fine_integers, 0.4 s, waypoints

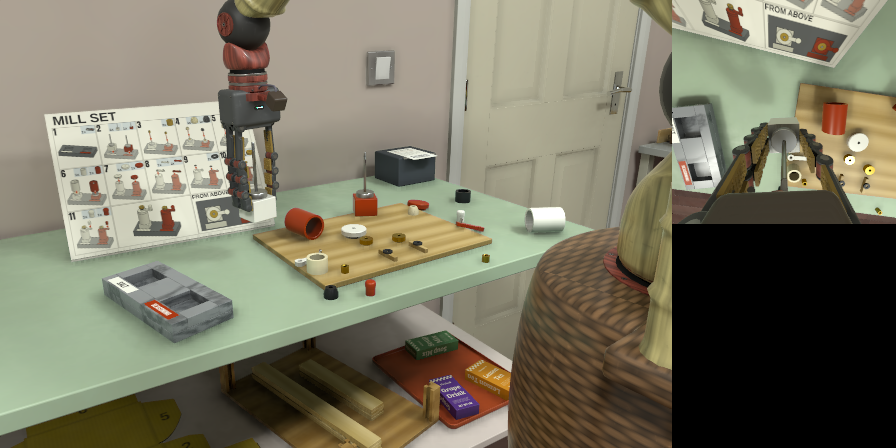R 669 174 979, 0 -1 -100, 11 -99 1, 47. Camera -176 615 1253, 77 -55 -33, -59 -81 -2
66948,17427,97894,31293,1721,-34,4655

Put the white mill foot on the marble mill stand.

65141,33050,97184,31297,2229,-32,4100
